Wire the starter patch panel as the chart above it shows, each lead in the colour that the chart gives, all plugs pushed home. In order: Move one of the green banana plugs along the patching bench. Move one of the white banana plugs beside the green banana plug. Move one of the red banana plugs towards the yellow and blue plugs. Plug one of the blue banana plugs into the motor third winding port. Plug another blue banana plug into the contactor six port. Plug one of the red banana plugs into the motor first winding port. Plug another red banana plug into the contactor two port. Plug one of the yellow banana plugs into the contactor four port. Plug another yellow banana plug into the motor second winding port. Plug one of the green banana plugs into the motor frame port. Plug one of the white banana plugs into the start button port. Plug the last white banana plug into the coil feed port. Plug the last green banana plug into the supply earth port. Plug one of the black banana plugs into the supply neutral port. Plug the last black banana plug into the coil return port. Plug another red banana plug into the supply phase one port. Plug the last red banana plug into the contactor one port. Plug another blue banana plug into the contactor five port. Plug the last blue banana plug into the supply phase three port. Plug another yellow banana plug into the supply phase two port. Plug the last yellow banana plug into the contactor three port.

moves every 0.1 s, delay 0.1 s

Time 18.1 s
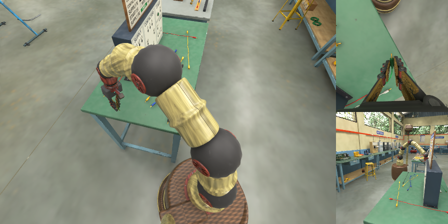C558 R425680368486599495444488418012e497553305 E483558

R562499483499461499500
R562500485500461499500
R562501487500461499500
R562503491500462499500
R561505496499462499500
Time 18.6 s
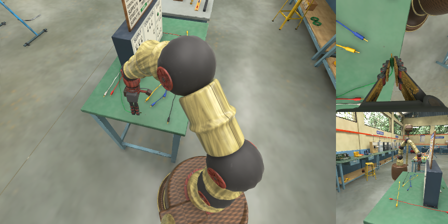C558 R455680360493599488507488401012e510547300 E483558

R555509502499465499500
R547512506500469499500
R532517506500478499500
R518519502500486499500
R506517499
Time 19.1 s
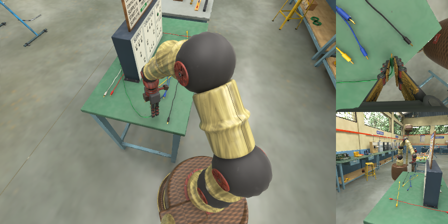C558 R477687361500599485554487417012e514548303 E483558

R501512498501497500500
R500506498501499500500
hold
hold
hold
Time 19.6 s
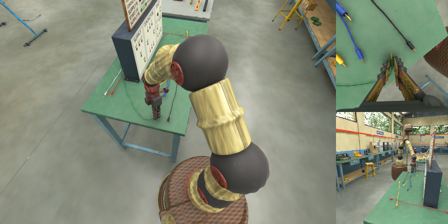C558 R478692361502599486557487419012e513550304 E483558

hold
hold
R501498500
hold
hold
hold
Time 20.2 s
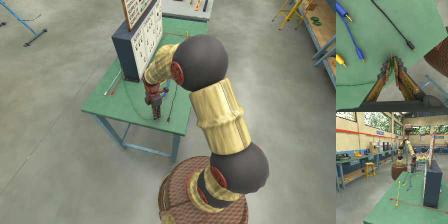C558 R478692361501599486557487419012e513550305 E483558

R501499499500500500514
R501499499500500500509
hold
hold
hold
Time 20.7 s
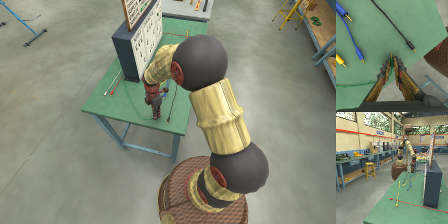C558 R478692361502599486557487419018e513550305 E483558

hold
hold
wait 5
R501486500500500500521
R498474501500503501500
R486466508500513501500
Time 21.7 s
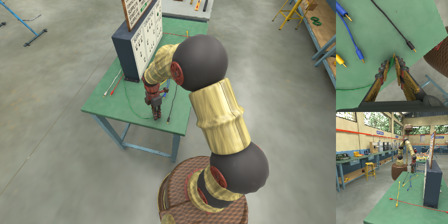C558 R478689361502599486557487419021e515548302 E483558

R474471515499524501500
R463479523499533502500
R458489525499537503500
R456493526500539503500
R456493525500540503500
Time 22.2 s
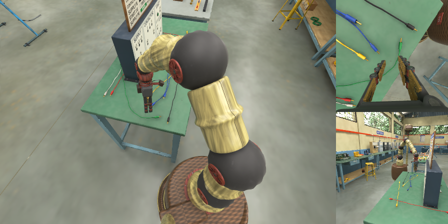C558 R462679371491599486513488402042e510549306 E483558

R457492526501540503500
R457493526501540504500
R457493526502540504500
R456493527503540503500
R456493527503540502500
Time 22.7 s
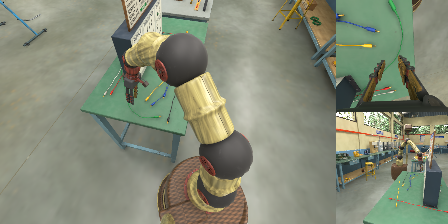C558 R439676384481598498447488416042e502554310 E483558

R457493527503540502500
R458493527503540502500
R457492526504540502500
R456493527504540502500
R456494527504539501500
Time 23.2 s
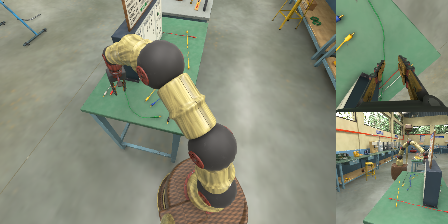C558 R417673398483597515405489470042e490561314 E483558

R454500529504536500500
R452505530504531500500
R458511526503522500500
R469512519502512501500
R481510511502505501500
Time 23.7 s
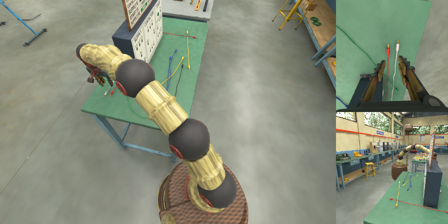C558 R396675411495597525403490521042e472582323 E483558

R489506507
R494503504501500501500
R497502502
R499501501
hold
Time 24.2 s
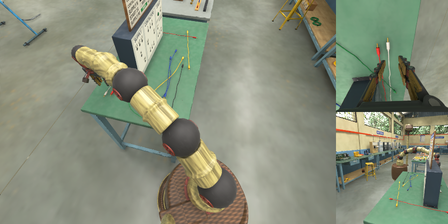C558 R390679415495596526403489523042e469588325 E483558

hold
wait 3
R502498499
R503498498
hold
hold
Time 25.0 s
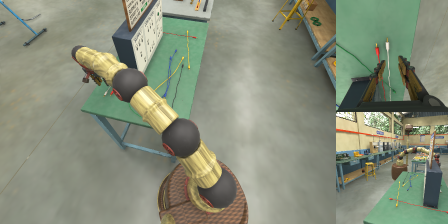C558 R390679415495596526403488523042e469587325 E483558

hold
R501504492500501500479
R501511485
R501517479500502500500
R501518479500502501500
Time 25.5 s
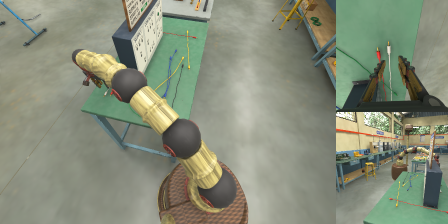C558 R390683410495596526404488524042e469586323 E483558

R502519484
R502517492
R502514497500501500500
R502510499
R502504499
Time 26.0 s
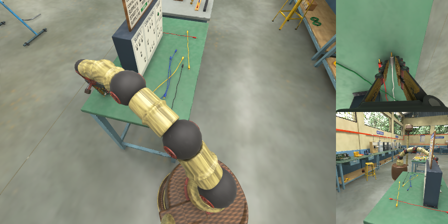C558 R390692406495596526404488526021e468587322 E483558

hold
R502500499500499500485
hold
R501500499500500500500
hold
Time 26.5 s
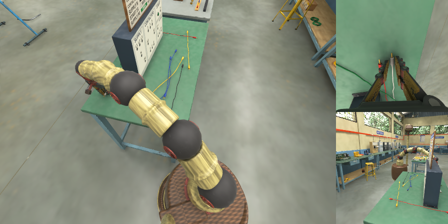C558 R390692406495596527404488526016e468587322 E483558

R501499499
hold
hold
hold
hold
hold
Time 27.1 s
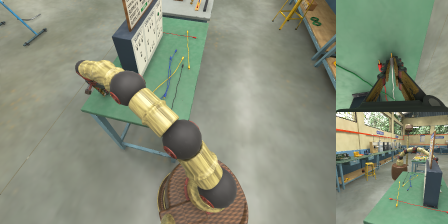C558 R390692406495596526404488526012e468587322 E483558

R502487498500499500500
R503475494500496500500
R507465482500486501500
R515468469500475500500
R531477466500467500500
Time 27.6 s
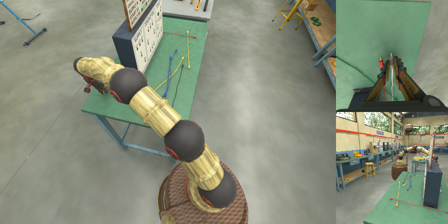C559 R392684401491596526402487513012e474575316 E483558

R547488471499463500500
R558496477498462500500
R562498479498461500500
R563498478499461500500
R564498478499461500500
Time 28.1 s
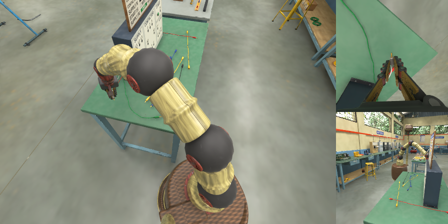C558 R416680388477596516414487451012e495557309 E483558

R564498478499461499500
R564498479499460499500
R565499479499460499500
R565499479499460500500
R565500480499461500500
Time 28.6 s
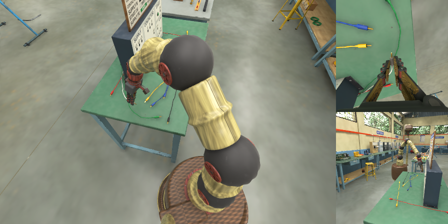C558 R448680378473596498464488407012e512550305 E483558

R565500483499461499500
R565502488500461499500
R564505494500461499500
R559509501499463499500
R551512506499468499500
